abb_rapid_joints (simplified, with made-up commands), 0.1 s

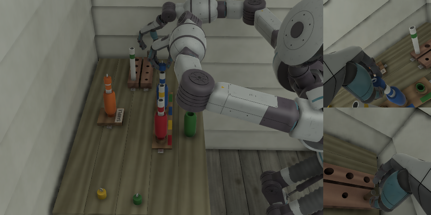R joints -39 103 68 76 82 -50 22, 785 -744 124, 0 0 -100, 94 -33 0, 35, tips 21 30 154, 34 86 155, 9 85 155. L joints 137 0 -85 92 65 -93 87, 689 -295 276, 1 0 -100, -100 7 -1, 24, tips 21 -35 153, 34 -79 155, 9 -80 154. Torso joints 306. Base. Camera 626 1314 1240, 3 -80 -60, -100 -4 0
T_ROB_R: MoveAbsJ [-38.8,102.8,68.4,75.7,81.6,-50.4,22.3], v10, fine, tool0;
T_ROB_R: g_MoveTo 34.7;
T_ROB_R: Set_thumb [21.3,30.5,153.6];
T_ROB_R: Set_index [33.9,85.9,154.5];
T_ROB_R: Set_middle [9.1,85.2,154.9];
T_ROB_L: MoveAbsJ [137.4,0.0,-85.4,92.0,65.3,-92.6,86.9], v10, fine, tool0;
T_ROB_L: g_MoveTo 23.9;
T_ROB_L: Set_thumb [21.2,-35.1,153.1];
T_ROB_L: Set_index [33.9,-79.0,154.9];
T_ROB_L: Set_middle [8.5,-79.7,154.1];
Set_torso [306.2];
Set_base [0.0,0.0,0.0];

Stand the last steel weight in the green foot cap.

T_ROB_R: MoveAbsJ [-38.8,102.8,68.3,75.7,81.6,-50.3,22.4], v10, fine, tool0;
T_ROB_R: g_MoveTo 27.3;
T_ROB_R: Set_thumb [21.2,34.5,153.5];
T_ROB_R: Set_index [33.8,82.4,154.5];
T_ROB_R: Set_middle [9.1,81.3,154.8];
T_ROB_L: MoveAbsJ [136.5,0.4,-85.6,92.7,64.5,-91.8,87.2], v50, fine, tool0;
T_ROB_L: g_MoveTo 9.2;
T_ROB_L: Set_thumb [25.0,-60.3,145.6];
T_ROB_L: Set_index [31.5,-65.3,150.7];
T_ROB_L: Set_middle [8.5,-69.6,150.1];
